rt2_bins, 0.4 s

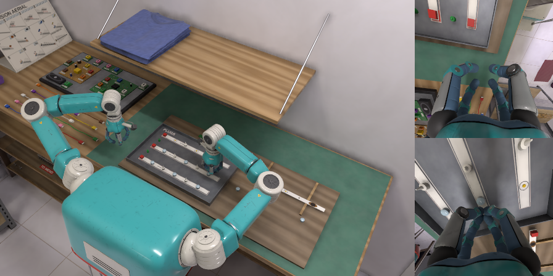R 456 -58 874, 0 0 -100, 41 -91 0, 3, tips 0 -8 122, 8 0 123, 0 8 122, -9 0 123. L 335 337 947, -1 0 -100, -59 -81 0, 29, tips 0 21 123, 21 0 123, 0 -21 123, -21 0 123. Base. Camera -449 -547 2116, 61 35 -71, 52 -85 3

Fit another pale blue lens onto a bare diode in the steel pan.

0 126 60 132 128 128 128 197 128 123 128 134 128 129 128 134 129 122 128 129 128 128 128 128 128 128 196 128 128 128 128 128 128 128 128 128 128 128 128 128 128 128
